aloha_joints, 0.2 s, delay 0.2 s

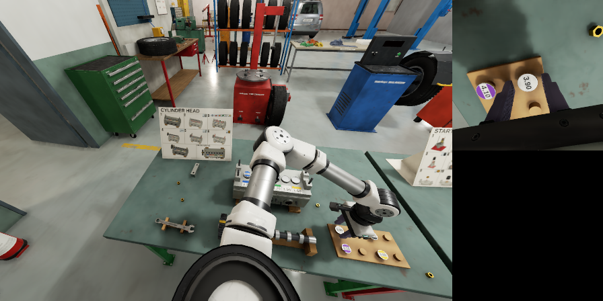R joints 7 95 109 102 89 70 -18, 528 -409 837, 1 0 -100, 100 0 1, 42. Torso joints 681. Base. Camera 251 12 1477, 71 10 -69, 14 -99 0
[0.119, 1.662, 1.909, 1.773, 1.556, 1.225, -0.309, 0.38, 0.681, 0.000, 0.000, 0.000]

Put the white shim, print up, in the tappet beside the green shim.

[0.118, 1.658, 1.914, 1.774, 1.562, 1.220, -0.306, 0.38, 0.681, 0.000, 0.000, 0.000]
